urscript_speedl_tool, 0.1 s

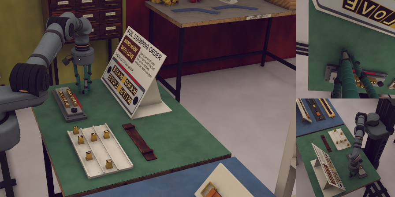R -277 842 1678, 0 100 -1, 99 0 -14, 36. Base. Camera 853, 1 47 88, 100 -2 0

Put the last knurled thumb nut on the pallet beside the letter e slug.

speedl(in_tool([-0.001, 0.002, 0.013, 0.00, -0.04, 0.02]), a=5)
rq_move(206)
set_base([0.000, 0.000, 0.00])
